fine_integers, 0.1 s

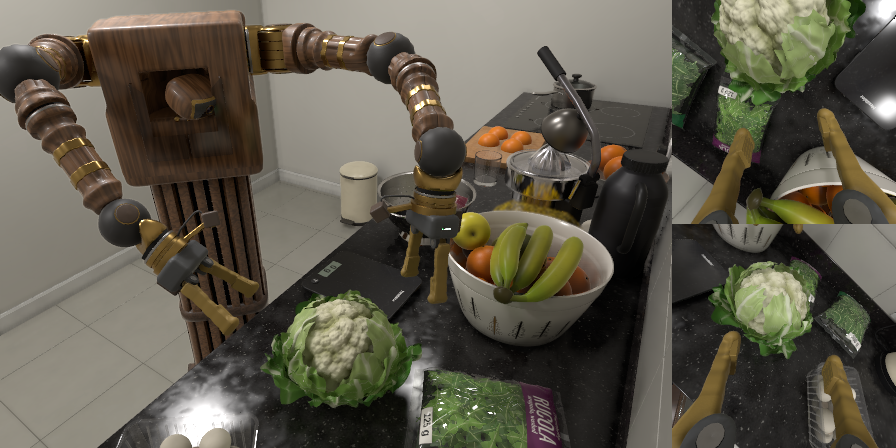R 618 99 167, 33 71 -62, 94 -26 20, 100. L 629 393 171, 17 -12 -98, -98 -13 -16, 80. Camera 1186 157 621, -85 15 -50, 19 98 -3
61750,9856,16672,-19390,-16271,-11105,10000,62920,39300,17090,-23198,20600,-3287,7954

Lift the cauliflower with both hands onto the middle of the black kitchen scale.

61798,9855,14539,-19396,-16269,-11102,10000,62959,39315,14970,-23195,20574,-3314,7953
